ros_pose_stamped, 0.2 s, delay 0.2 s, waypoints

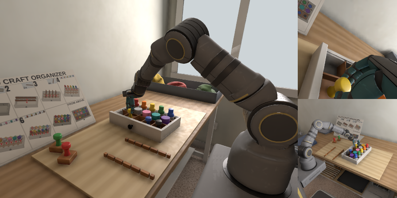R 597 -191 88, 3 0 -100, 83 -56 3, 22, tips 12 23 104, 19 58 105, 3 57 105. Base. Camera 117 444 421, 48 -81 -32, -85 -52 4
pose: {position: {x: 0.5966, y: -0.1907, z: 0.0882}, orientation: {x: 0.882, y: 0.471, z: 0.014, w: 0.010}}
gripper: {position: 0.0216}
thumb: {thumb_x: 0.0124, thumb_y: 0.0234, thumb_z: 0.1040}
index: {index_x: 0.0186, index_y: 0.0582, index_z: 0.1055}
middle: {middle_x: 0.0033, middle_y: 0.0570, middle_z: 0.1046}
base: {forward: 0.0000, left: 0.0000, turn_left: 0.000}

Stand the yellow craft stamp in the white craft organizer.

pose: {position: {x: 0.5966, y: -0.1904, z: 0.0786}, orientation: {x: 0.882, y: 0.471, z: 0.014, w: 0.010}}
gripper: {position: 0.0075}
thumb: {thumb_x: 0.0139, thumb_y: 0.0388, thumb_z: 0.0998}
index: {index_x: 0.0176, index_y: 0.0457, index_z: 0.1022}
middle: {middle_x: 0.0036, middle_y: 0.0532, middle_z: 0.1035}
base: {forward: 0.0000, left: 0.0004, turn_left: 0.000}
